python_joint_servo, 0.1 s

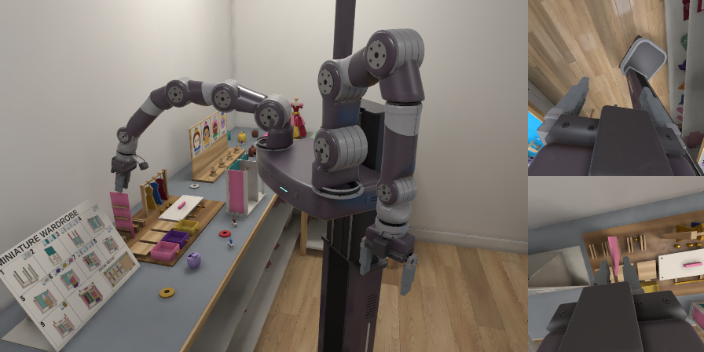R joints 39 72 3 58 0 31 1, 525 -564 232, 21 -18 -96, -64 -77 0, 26. L joints 95 -2 54 126 1 3 -77, 45 375 289, 0 -1 -100, 33 -94 1, 94. Torso joints 929. Base. Camera 616 983 867, -38 -85 -38, -91 41 -1
right.servo_j([0.677, 1.258, 0.058, 1.007, -0.009, 0.536, 0.023])
right.gripper.move(0.026)
left.servo_j([1.659, -0.033, 0.938, 2.191, 0.020, 0.052, -1.339])
left.gripper.move(0.094)
torso.move(0.929)
base.move(0.000, 0.000, 0.000)

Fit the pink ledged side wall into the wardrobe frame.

right.servo_j([0.677, 1.311, 0.053, 0.962, -0.007, 0.534, 0.020])
